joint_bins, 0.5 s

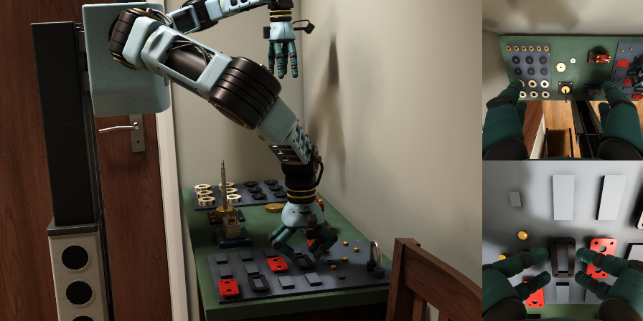R joints 63 52 -106 104 61 -59 -118, 379 -218 822, 0 0 -100, -100 -1 0, 33, tips 19 -24 109, 19 24 110, -19 24 109, -19 -24 109. L joints 110 55 -94 108 -75 98 -36, 441 215 1193, 0 0 -100, 0 -100 0, 112, tips 19 66 131, 19 -66 131, -19 -66 131, -19 66 131. Torso joints 813. Base. Camera 99 -1387 1305, 13 97 -21, 99 -14 -5

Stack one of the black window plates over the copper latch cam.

125 126 128 124 127 131 128 72 128 130 128 128 126 128 128 127 128 128 129 128 128 128 128 128 128 128 128 255 128 128 128 128 128 128 128 128 128 128 128 128 128 128 128 128
